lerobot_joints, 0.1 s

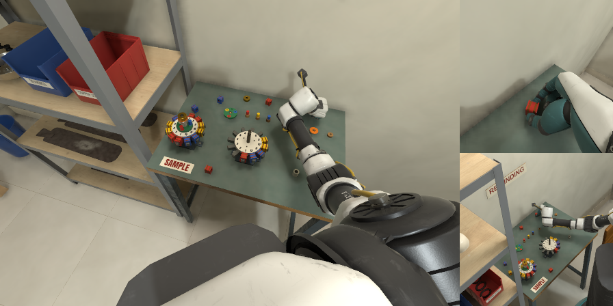R joints 22 29 61 -17 -65 115, 506 -604 823, 48 -15 -87, -29 -96 0, 6, tips 15 33 124, 16 64 125, 6 44 73, -10 40 64, -21 39 58. Torso joints 366. Base. Head -25 55. Camera 69 -35 1454, 49 -24 -84, -42 -91 1
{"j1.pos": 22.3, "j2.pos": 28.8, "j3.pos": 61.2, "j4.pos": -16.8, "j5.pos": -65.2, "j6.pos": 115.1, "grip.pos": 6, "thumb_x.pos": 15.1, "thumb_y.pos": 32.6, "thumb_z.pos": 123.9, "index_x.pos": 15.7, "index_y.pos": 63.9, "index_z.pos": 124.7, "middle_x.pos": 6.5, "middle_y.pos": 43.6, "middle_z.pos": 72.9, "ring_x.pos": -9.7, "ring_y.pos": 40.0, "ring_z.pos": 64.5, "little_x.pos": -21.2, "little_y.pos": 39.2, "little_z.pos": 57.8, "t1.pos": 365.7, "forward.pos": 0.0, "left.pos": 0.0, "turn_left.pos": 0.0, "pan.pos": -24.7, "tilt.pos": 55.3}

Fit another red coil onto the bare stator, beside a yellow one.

{"j1.pos": 15.9, "j2.pos": 32.2, "j3.pos": 73.3, "j4.pos": -9.8, "j5.pos": -66.0, "j6.pos": 108.0, "grip.pos": 0, "thumb_x.pos": 16.9, "thumb_y.pos": 48.2, "thumb_z.pos": 118.4, "index_x.pos": 18.3, "index_y.pos": 49.0, "index_z.pos": 120.1, "middle_x.pos": 6.5, "middle_y.pos": 43.6, "middle_z.pos": 70.0, "ring_x.pos": -9.7, "ring_y.pos": 40.0, "ring_z.pos": 61.6, "little_x.pos": -20.6, "little_y.pos": 39.7, "little_z.pos": 55.4, "t1.pos": 365.7, "forward.pos": 0.0, "left.pos": 0.0, "turn_left.pos": 0.0, "pan.pos": -24.6, "tilt.pos": 55.3}
